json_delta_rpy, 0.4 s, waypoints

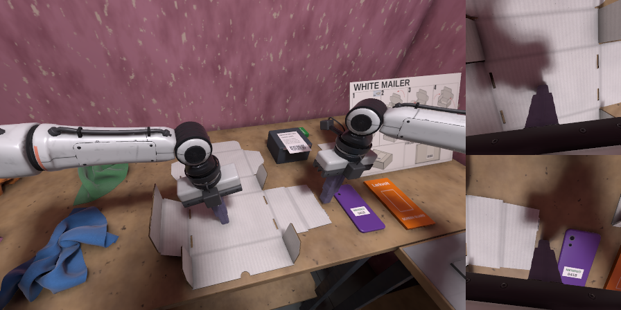R 468 -310 21, -1 1 -100, 11 -99 -1, 0. L 438 -16 16, 3 -19 -98, 11 -98 19, 0. Base. Head -6 40. Camera 154 -9 473, 76 -8 -65, -11 -99 0

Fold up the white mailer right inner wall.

{"right": {"position": {"x": 2.3, "y": 1.9, "z": -10.5}, "rotation": {"roll": -0.2, "pitch": -0.5, "yaw": 0.1}}, "left": {"position": {"x": -0.9, "y": -0.3, "z": -4.9}, "rotation": {"roll": -0.1, "pitch": 0.2, "yaw": 0.0}}, "base": {"forward": 0.1, "left": 0.0, "turn_left": 0.0}, "head": {"pan": -0.1, "tilt": 0.0}}
